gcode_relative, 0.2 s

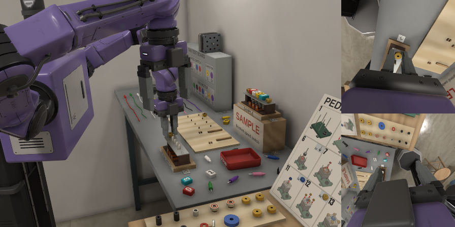R 410 -246 313, 1 0 -100, -76 -65 0, 94. L 395 120 73, 0 0 -100, 89 46 0, 23. Base. Camera 441 -968 545, -3 94 -35, 100 1 -6

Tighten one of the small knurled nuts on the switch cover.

T2 G91 G1 X0.0 Y0.0 Z0.0 A0.0 B0.0 C-23.3 S8.7
